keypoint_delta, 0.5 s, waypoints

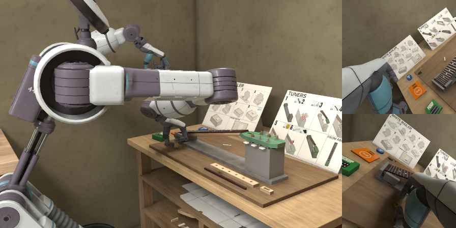R 8 532 1611, 6 100 3, 88 -7 47, 11, tips 24 36 133, 26 80 136, 9 54 93. L -82 215 1881, 1 100 0, -94 0 -35, 42, tips 22 -16 147, 21 -101 148, 9 -55 93. Base. Camera 566, -1 23 97, 100 4 0

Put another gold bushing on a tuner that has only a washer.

R499513502505500502497500498t500501500i500499500m499500500 L500500500t499499500i500500500m500500499 B500500500
